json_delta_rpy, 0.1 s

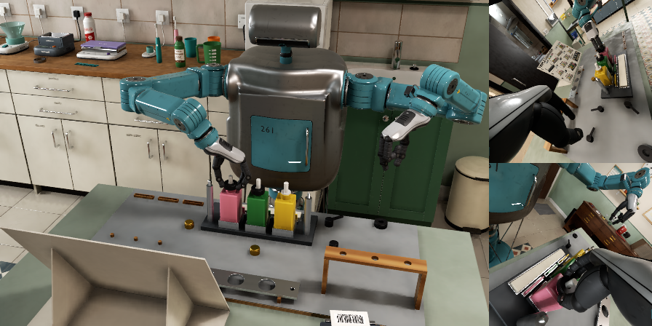R 486 -76 155, 0 -3 -100, -17 99 -3, 29, tips 14 26 124, 24 70 125, 6 69 125. L 465 330 254, 0 0 -100, -71 71 0, 11, tips 15 -28 124, 15 -65 126, 6 -43 74. Base. Camera 1622 247 834, -86 -21 -46, -24 97 0

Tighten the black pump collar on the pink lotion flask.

{"right": {"position": {"x": 0.2, "y": 0.7, "z": -0.4}, "rotation": {"roll": 0.0, "pitch": 0.0, "yaw": -9.8}, "grip": 0.13, "thumb": {"thumb_x": 0.9, "thumb_y": 2.0, "thumb_z": -0.1}, "index": {"index_x": 0.5, "index_y": -2.7, "index_z": -0.2}, "middle": {"middle_x": -0.2, "middle_y": -2.1, "middle_z": 0.0}}}
